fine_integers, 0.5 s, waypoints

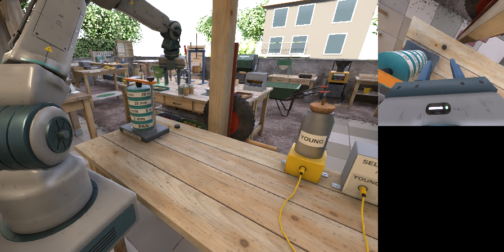R 670 113 267, 23 16 -96, 42 -91 -6, 46. Base. Camera -32 -388 408, 79 47 -40, 50 -86 -1
66984,11325,26709,-29361,-6287,-3904,4575,0,0,0

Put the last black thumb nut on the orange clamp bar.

69155,11123,5914,-26789,-8366,-8990,4575,2,0,6
